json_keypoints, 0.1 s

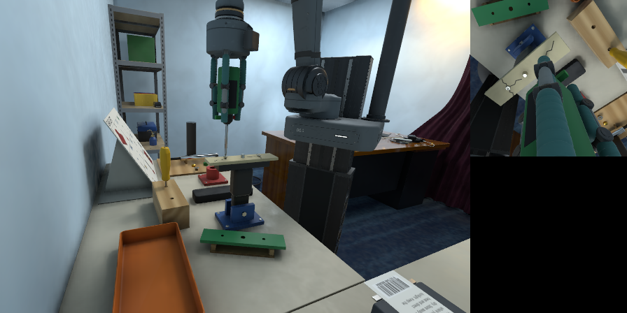R 461 -108 1107, 0 0 -100, 88 -47 0, 48. Base. Camera 908 242 1169, -78 -55 -28, -59 81 5
{"arm": {"points": [460.5, -108.3, 1227.2, 430.9, -92.1, 1107.1, 490.8, -123.7, 1107.2]}, "base": [0.0, 0.0, 0.000]}

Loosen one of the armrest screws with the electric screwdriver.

{"arm": {"points": [461.8, -108.7, 1214.8, 435.4, -94.1, 1094.9, 487.7, -121.5, 1094.7]}, "base": [-0.1, 0.0, 0.000]}
